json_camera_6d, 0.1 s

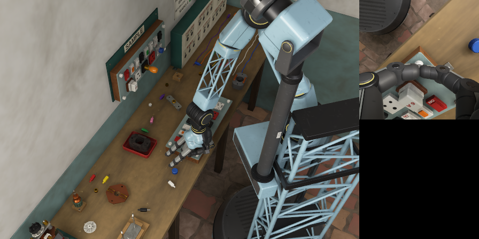R 75 150 1823, -1 64 77, -95 23 -20, 0, tips 0 -11 156, 30 125 157, 0 9 158, -30 123 159. Camera 2347, 1 -64 -77
{"arm": {"position": [0.075, 0.150, 1.823], "rotation": [0.309, 0.737, -0.601, -0.951, 0.231, -0.205], "gripper": 0.000, "thumb": [0.000, -0.011, 0.156], "index": [0.030, 0.125, 0.157], "middle": [0.000, 0.009, 0.158], "ring": [-0.030, 0.123, 0.159]}}

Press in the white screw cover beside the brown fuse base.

{"arm": {"position": [0.075, 0.163, 1.839], "rotation": [0.308, 0.736, -0.603, -0.951, 0.231, -0.204], "gripper": 0.000, "thumb": [0.000, 0.006, 0.145], "index": [0.030, 0.117, 0.163], "middle": [0.000, -0.021, 0.137], "ring": [-0.030, 0.117, 0.163]}}
